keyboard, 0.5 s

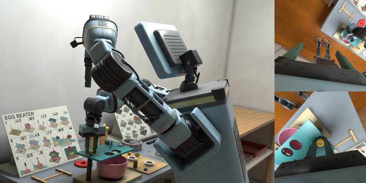R -158 565 1701, 0 100 0, -88 0 -48, 24. L -140 212 1436, 0 100 0, 26 0 97, 110. Base. Camera 1544, 1 16 99, 100 -9 0

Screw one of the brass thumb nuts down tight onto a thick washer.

R> e60 x24
